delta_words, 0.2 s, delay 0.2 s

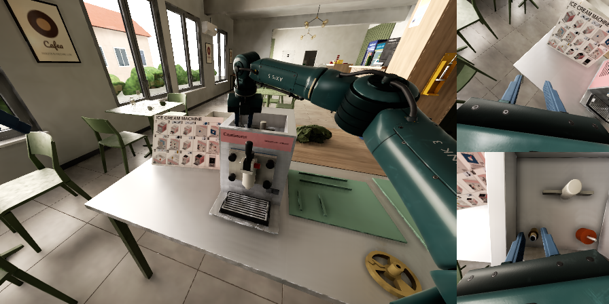R 55 206 543, 1 97 26, 100 0 -7, 33. L -471 119 305, -13 77 63, 98 0 20, 45. Base. Camera 532, 0 50 86, 100 0 0

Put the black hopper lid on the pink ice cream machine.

R up 47 L right 0 tipaway 0 B500500500
